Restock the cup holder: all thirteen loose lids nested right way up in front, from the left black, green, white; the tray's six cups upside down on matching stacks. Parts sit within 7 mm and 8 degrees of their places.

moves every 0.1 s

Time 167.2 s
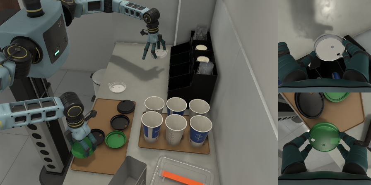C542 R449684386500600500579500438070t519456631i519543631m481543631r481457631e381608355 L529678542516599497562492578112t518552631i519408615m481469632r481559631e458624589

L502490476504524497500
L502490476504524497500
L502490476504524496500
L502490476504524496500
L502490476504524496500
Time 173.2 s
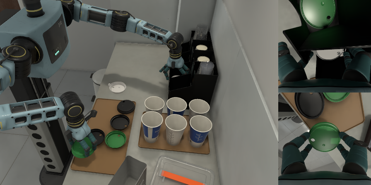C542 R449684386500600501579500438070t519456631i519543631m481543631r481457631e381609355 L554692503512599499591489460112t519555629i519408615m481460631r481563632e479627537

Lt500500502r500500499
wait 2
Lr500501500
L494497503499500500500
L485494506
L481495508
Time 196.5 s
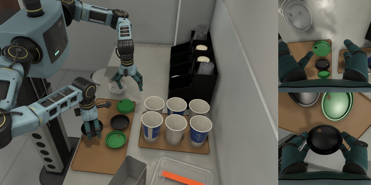C542 R454687411501600500530500404080t519452631i519548632m481549632r481451632e403620355 L492684476504600500598496479112t519556632i519408615m481460631r481563631e476631551

L468511454500501505500
L479507471
L489503486
R499499502 L495501496
L498500500
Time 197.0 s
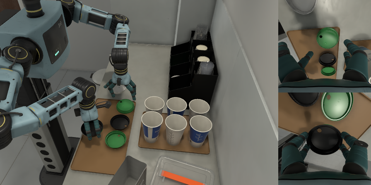C542 R454687411501600501530500404080t519452631i519548632m481549632r481451632e403620355 L483687463500600501598500478112t519556632i519408615m481460631r481563631e477633540

hold
hold
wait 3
L500500502
hold
L500500502
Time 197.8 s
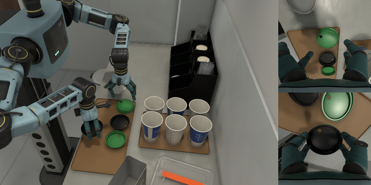C542 R454687411501600501530500404080t519452631i519548632m481549632r481451632e403620355 L483687463500600500598500478112t519556632i519408615m481460631r481563631e477633540

hold
hold
L498512502503500498500
L498525502506500497500
L498535503507500498500
L498536503
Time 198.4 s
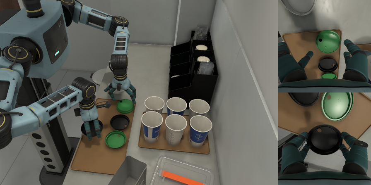C542 R454687411501600501530500404080t519452631i519548632m481549632r481451632e403620355 L483695464502600506598500478112t519556632i519408615m481460631r481563631e476635537

L499532503502500499500
L499525503
L499516503
hold
hold
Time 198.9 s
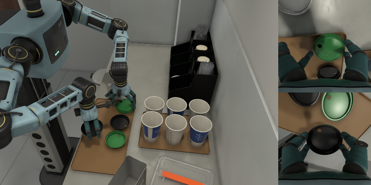C542 R454687411501600501530500404080t519452631i519548632m481549632r481451632e403620355 L483703465502600507598499478112t519556632i519408615m481460631r481563631e475639536

hold
hold
Lt500497500m500508500r500497501
Lm500513499r500497500
hold
Lm500507500r500499500
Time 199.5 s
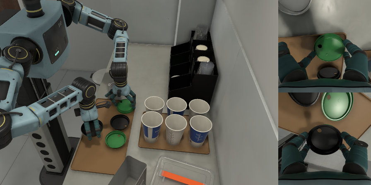C542 R454687411501600501530500404080t519452631i519548632m481549632r481451632e403620355 L483703465502600507598499478112t519554632i519408615m481468631r481561631e475639536

Lt499499499m500510500r500498500
Lt499498499m500512500
Lm500511499r500496501
Lt499497500r500495502
Lt500495500r500493502
Lt500495501r500492503
hold
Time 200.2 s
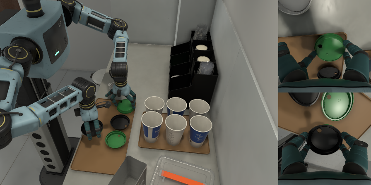C542 R454687411501600501530500404080t519452631i519548632m481549632r481451632e403620355 L483703465502600507598499478112t518553630i519408615m481470632r481561631e475639537

hold
L499492501
L500483501
L503470506500500499500
L509461513500501499500
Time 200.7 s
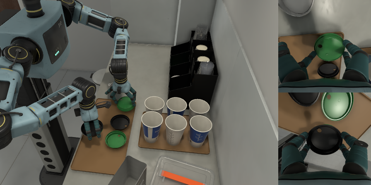C542 R454687411501600501530501404080t519452631i519548632m481549632r481451632e403620355 L484697465503600507598499478112t518553631i519408615m481470632r481560632e476637537

L519462527499501497500
L529467539499502496500
L536474549498502495500
L539476552498502494500
L540478554498502494500
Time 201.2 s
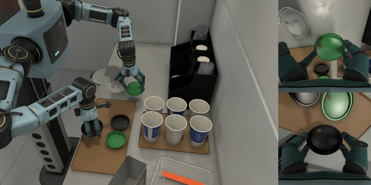C542 R454687411501600501530501404080t519452631i519548632m481549632r481451632e403620355 L497685481509599504597492475112t518553631i519408615m481470632r481560632e477630552

L540477553498502494500
L540478553498502494500
L540478554498502494500
L540478554499502494500
L540478554499502493500
